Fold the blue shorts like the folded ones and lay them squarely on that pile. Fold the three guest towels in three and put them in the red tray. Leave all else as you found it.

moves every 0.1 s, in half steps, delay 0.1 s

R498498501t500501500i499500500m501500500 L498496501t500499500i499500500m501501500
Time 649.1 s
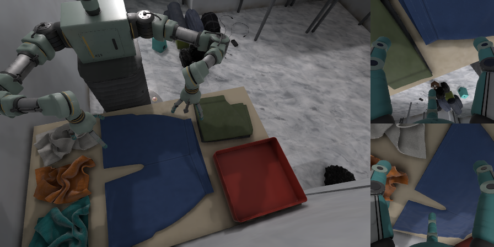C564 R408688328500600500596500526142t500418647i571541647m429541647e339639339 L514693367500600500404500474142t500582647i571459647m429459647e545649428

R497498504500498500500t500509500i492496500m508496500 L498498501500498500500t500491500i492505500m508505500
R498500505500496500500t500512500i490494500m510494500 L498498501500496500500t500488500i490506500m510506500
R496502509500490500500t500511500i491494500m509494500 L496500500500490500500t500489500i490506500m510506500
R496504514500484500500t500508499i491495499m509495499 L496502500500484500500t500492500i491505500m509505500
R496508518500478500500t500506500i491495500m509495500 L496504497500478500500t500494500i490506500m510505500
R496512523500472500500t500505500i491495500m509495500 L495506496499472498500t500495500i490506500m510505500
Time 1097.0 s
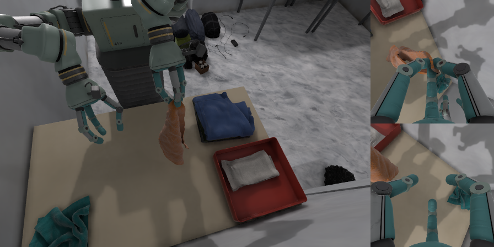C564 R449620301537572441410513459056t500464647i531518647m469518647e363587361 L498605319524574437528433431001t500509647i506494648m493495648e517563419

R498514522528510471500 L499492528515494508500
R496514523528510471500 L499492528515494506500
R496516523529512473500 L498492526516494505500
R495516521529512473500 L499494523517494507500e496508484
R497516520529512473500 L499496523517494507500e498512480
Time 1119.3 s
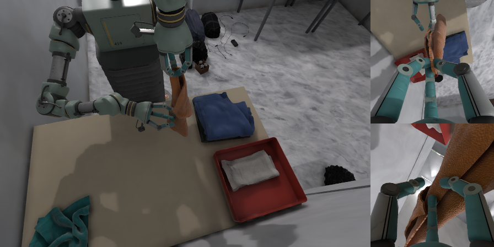C564 R494665336597517484516500599032t500476647i520512646m479512647e368668352 L497601343507600496465506593001t500508647i507495648m496492647e510566410

hold
hold
hold
hold
hold
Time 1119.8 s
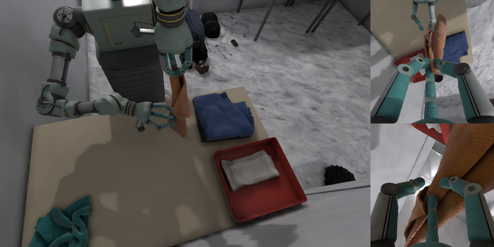C564 R494665336597517484516500599032t500476647i520512646m479512647e368668352 L497601343507600496465506593001t500508647i507495648m496492647e510566410

hold
hold
hold
hold
hold
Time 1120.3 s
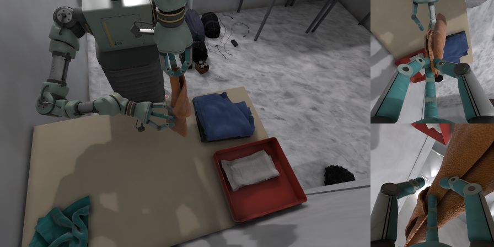C564 R494665336597517484516500599032t500476647i520512646m479512647e368668352 L497601343507600496465506593001t500508647i507495648m496492647e510566410

hold
hold
hold
hold
hold
hold
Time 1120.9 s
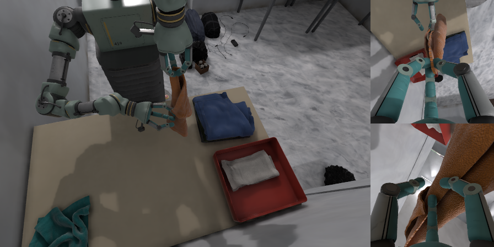C564 R494665336597517484516500599032t500476647i520512646m479512647e368668352 L497601343507600496465506593001t500508647i507495648m496492647e510566410

hold
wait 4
R502494504
R503492505
R505484509
R504480511
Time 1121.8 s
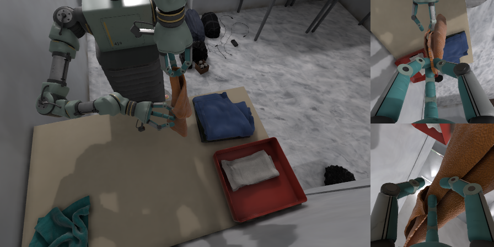C564 R494665336597517484516500599032t500476647i520512646m479512647e368668352 L497601343507600496465506593001t500508647i507495648m496492647e510566410

R505476513
R505474513
R504472511
R503470510
R502470508
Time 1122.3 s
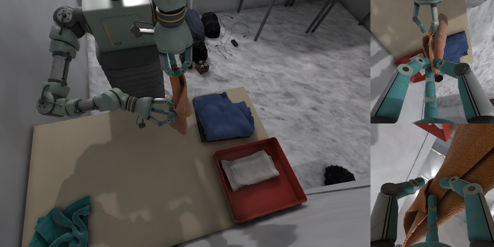C564 R495660338597517484516500599032t500476647i520512646m479512647e370667352 L497601343507600496465506593001t500508647i507495648m496492647e510566410

R504470507e506474490
R503472505e504474491
R500474504e502476492
R499480503e502484495
R499484503e503490496
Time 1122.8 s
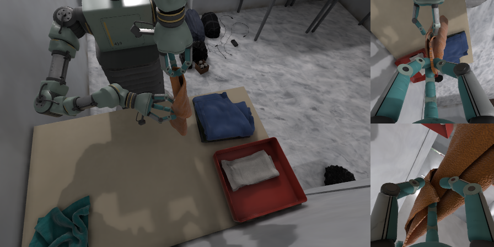C564 R496654339597517484516500599032t500476647i520512646m479512647e371663350 L497601343507600496465506593001t500508647i507495648m496492647e509566410

Re504494498
hold
hold
hold
hold
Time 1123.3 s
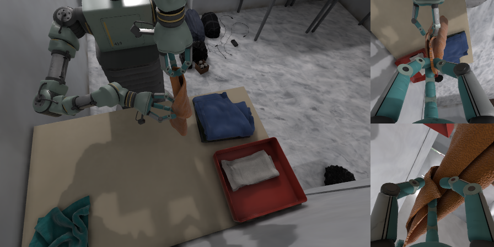C564 R496653339597517484516500599032t500476647i520512646m479512647e371661350 L497601343507600496465506593001t500508647i507495648m496492647e509566410

hold
hold
hold
hold
hold
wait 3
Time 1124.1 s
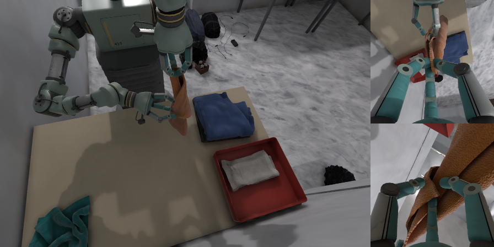C564 R496653339597517484516500599032t500476647i520512646m479512647e371661350 L497601343507600496465506593001t500508647i507495648m496492647e509566410

hold
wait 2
Rt500501500
R499496503t500506500i496497500m504498500
R501494502
R504490503t500506500m504498500
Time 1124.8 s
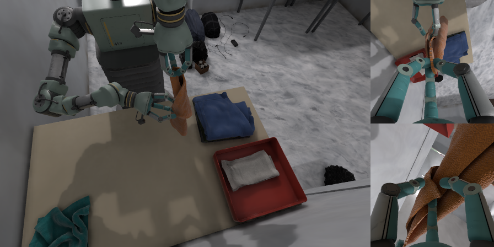C564 R496653339597517484516500599030t500478647i520512647m480512647e371661350 L497601343507600496465506593001t500508647i507495648m496492647e509566410

R504488503501500502500t500506500i496498500m504497500
R504488500t500505500i496498500m504497500
R504488498t500506500i496498500m504497500
R504490498t500506500i496498500m504498500
R502490499t500506500i496498500m504498500
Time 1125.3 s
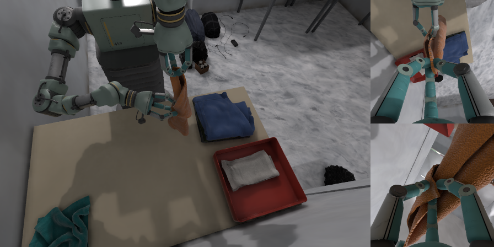C564 R497651338597518484516500599014t500487647i514508647m486508647e372660349 L497601343507600496465506593001t500508647i507495648m496492647e509566410

R500492500t500506500i496497500m504498500
R500492500t500506500i495497500m505497500
Rt500507499i495497500m505497500
Ri494496499m506496499
Rt500503498i493495499m507495499
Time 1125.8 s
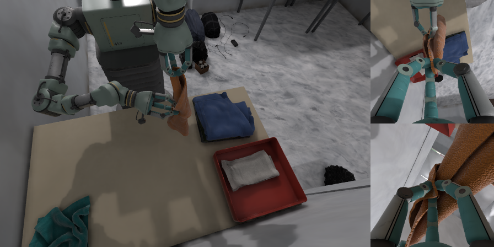C564 R497650338597518484516500599006t500492649i511507648m489507648e372658349 L497601343507600496465506593001t500508647i507495648m496492647e509566410

Rt500510495i491494495m509494495
Rt500521488i478487485m521487485
Rt500531481i468481473m531482473
Rt500532478i466479468m534479469
Ri466479469
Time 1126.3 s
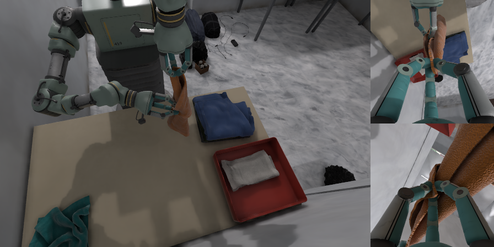C564 R497650338597518484516500599002t500494648i508507648m492506648e372658349 L497601343507600496465506593001t500508647i507495648m496492647e509566410

Rm533479470
hold
hold
hold
hold
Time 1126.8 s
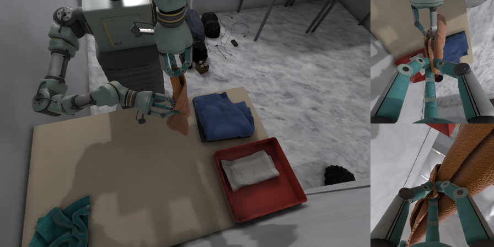C564 R497650338597518484516500599001t500495648i508507648m492507648e372658349 L497601343507600496465506593001t500508647i507495648m496492647e509566410

hold
hold
hold
hold
hold
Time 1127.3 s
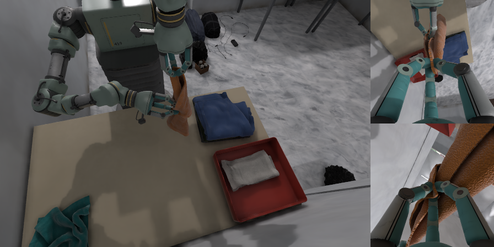C564 R497650338597518484516500599001t500495648i508507648m492507648e372658349 L497601343507600496465506593001t500508647i507495648m496492647e509566410

hold
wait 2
R498496501 L499498503500502500500
R496496500498500501500 L499498503500506500500
R492496498496502502500 L498500501501514502500
R489494497494502506500 L499500498503522501500
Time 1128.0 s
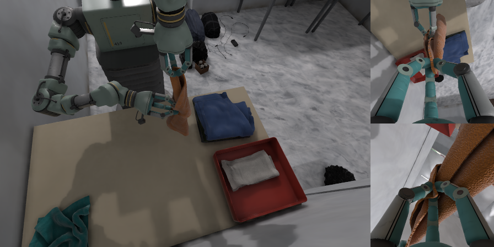C564 R496650337597518484516500599001t500495648i508507648m492507648e372658349 L497601343506600496467506594001t500508647i507495648m496492647e509566410

R484492495492504507500 L498500496503532501500
R480490493491504509500 L500500496503538501500
R479490491490506510500 L498500496504542503500
R478488489490506510500 L499502494504544503500
R478488489488506511500 L499502494504544503500
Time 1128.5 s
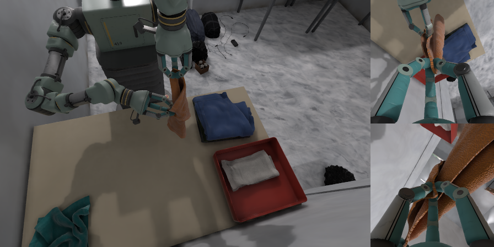C564 R493648335595523479519508598001t500495648i508507648m492507648e369654348 L497602341504600497493503600001t500508647i507495648m496492647e508567408

R477490487488506511500 L499502494502544504500
R480488488488504511500 L499500494502544504500
R480490488490506510500 L499500494504546503500
R480488488490506510500 L501500493503544501500
R480490488490506510500e487466498 L501502493503544501500
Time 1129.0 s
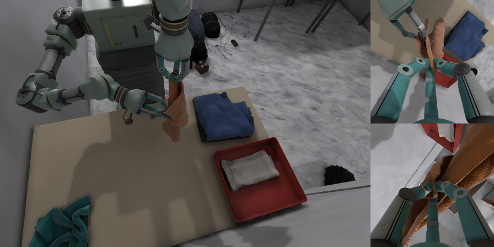C564 R488647332592528474522517596001t500495648i508507648m492507648e366648347 L497602339501600499524501597001t500508647i506495648m496493647e506569405

R482488487490504510500 L501502493499540498500
R482488487491504509500 L499502494496538497500
R482486487491504509500 L499500494494536497500
R482488487491504509500 L501500493494536497500
R482488487490504507500 L501500493493534495500
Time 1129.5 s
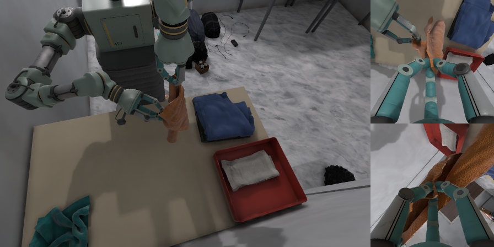C564 R483645328589533468524526593001t500495648i507508648m492507648e363641347 L497603336502600497555501583001t500508647i506494648m495493647e504571403

R482488485490504507500 L501502493493534495500
R482488485490506507500 L501502493494534494500
R482488485491506509500 L501500490495536496500
R482486485491504509500 L501500490495536496500
R482486485491504509500 L501500490494536497500
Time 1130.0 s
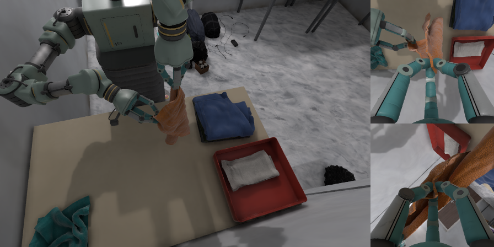C564 R479643324585536462526534590001t500495648i507508648m492507648e361636347 L497603333504600492576502565001t500508647i506494648m495493647e505571403

R483486486490504507500 L501500493494534497500
R483486486490506507500 L502500492493534495500
R485486485490504507500 L502500492493534495500
R485484485491504509500 L501502490494534494500
R485484485493504508500 L501502490493532492500
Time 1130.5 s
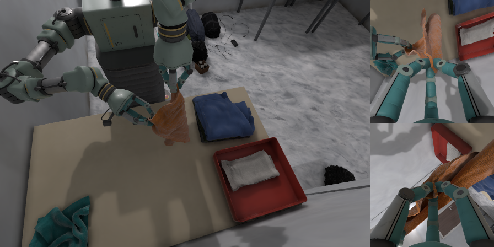C564 R475640320582538457526542587001t500495648i507508648m492507648e359632348 L497604330505599486590502543001t500508647i506494648m495493647e506572403

R485484485493504508500 L501502490493532490500
R483484486492504507500 L501500490492530489500
R483484486490504507500e493476504 L502498492492530489500
R485484485490504507500 L502498492493530488500
R485484485492504507500 L502498492494530489500
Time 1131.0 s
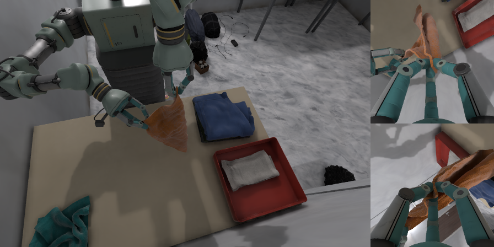C564 R472637316578540452526549583001t500495648i507508648m493507648e357627349 L498604326508597479598496520001t500508647i506494648m495493647e508572403

R487484484493504508500 L501500490493530490500
R487484484493504508500 L503502489492530489500
R487482484490504507500 L503502489492530489500
R488482486492504507500 L501500490492530489500
R485482485492504507500 L501500490493530490500
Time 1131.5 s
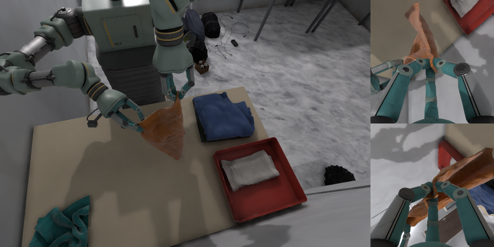C564 R469634311574542448525555580001t500495648i507508648m493507648e356622350 L498605323511595472599488497001t500508647i505494648m495493647e510571404

R487482484493504508500 L501500490494530489500
R487480484490504507500 L503500489493530488500
R490480485490504507500 L502500487493530488500
R491482487492504507500 L502498487492530489500
R492482486492504507500 L503500489493528488500
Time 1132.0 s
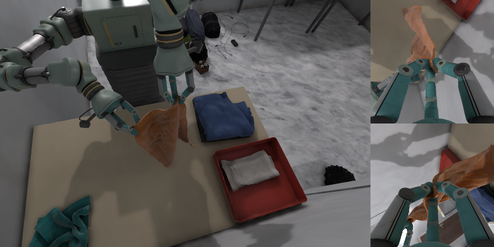C564 R465631307570542443524561575001t500495648i507508648m493507648e356618350 L499605320512593464594479475001t500508647i505494648m495493647e513572405

R495488491496504505500 L502498495495520491500
hold
hold
hold
hold
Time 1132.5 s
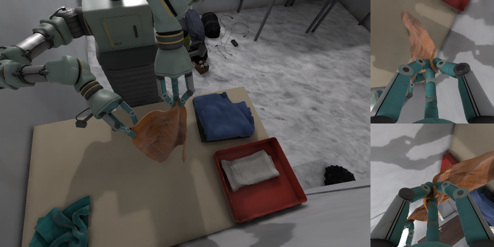C564 R464629305568543440524563573001t500495648i507508648m493507648e356616351 L499605318512591461590473465001t500508647i505494648m495493647e514572405

hold
hold
L499496503
hold
hold
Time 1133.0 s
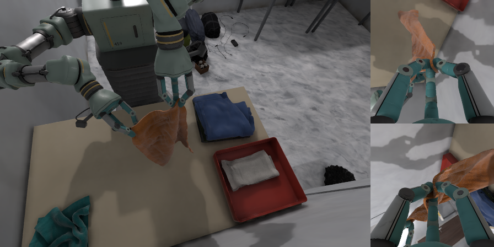C564 R465629305568543440524563573001t500495648i507508648m493507648e356616351 L499605318512591461590474465001t500508647i505494648m495493647e514572405

hold
hold
hold
R498490496497502504500 L501500497498510492500
R494484489494502506500 L502500492494520485500
